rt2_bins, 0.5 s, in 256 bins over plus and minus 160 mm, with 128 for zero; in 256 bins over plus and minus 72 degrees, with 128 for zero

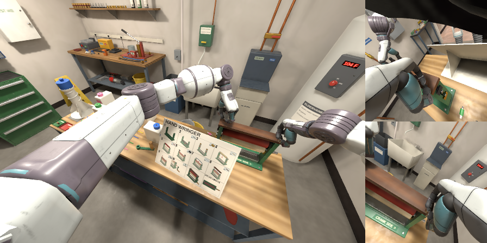R 590 -402 238, 1 2 -100, 97 -23 0, 0, tips 13 43 132, 27 71 135, 9 56 79. L 703 -147 241, 1 -1 -100, 80 60 0, 1, tips 29 -44 133, 27 -75 136, 9 -56 78. Base. Camera 143 10 728, 71 12 -69, 16 -99 0

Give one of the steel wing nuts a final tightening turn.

0 130 125 126 129 127 131 255 113 109 137 124 143 137 128 128 128 133 125 126 128 127 130 253 129 145 137 125 112 138 128 128 128 128 128 128
